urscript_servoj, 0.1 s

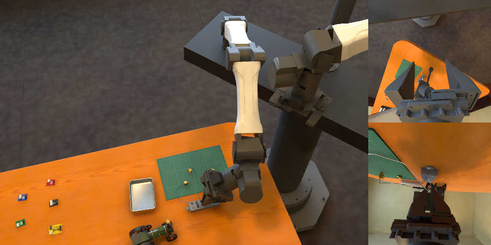R joints 37 69 52 41 141 67, 566 -51 29, 62 -50 -61, 62 78 -2, 7. L joints 45 16 87 75 90 45, 264 51 232, 2 -2 -100, 1 100 -2, 75. Camera 982 227 1081, -46 -38 -80, -60 80 -3
servoj([0.6465, 1.2074, 0.9089, 0.7239, 2.4532, 1.1652]) # right
rq_move(232) # right
servoj([0.7865, 0.2763, 1.5214, 1.3132, 1.5685, 0.7789]) # left
rq_move(0) # left

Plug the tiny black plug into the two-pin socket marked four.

servoj([0.6499, 1.2123, 0.9151, 0.7122, 2.4656, 1.1691]) # right
rq_move(255) # right
